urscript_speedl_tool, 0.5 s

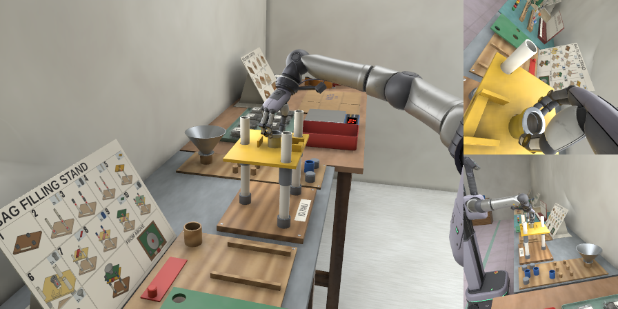R 113 379 1117, -3 100 4, -73 0 -68, 38, tips 13 13 104, 20 63 105, 5 64 105, -8 36 47. Base. Camera 617, 0 37 93, 100 1 0

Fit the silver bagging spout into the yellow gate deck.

speedl(in_tool([0.001, 0.000, 0.025, 0.00, 0.00, 0.00]), a=5)
rq_move(180)
set_thumb([0.000, 0.000, 0.000])
set_index([0.000, 0.000, 0.000])
set_middle([0.000, 0.000, 0.000])
set_ring([0.000, 0.000, 0.000])
set_base([0.000, 0.000, 0.000])
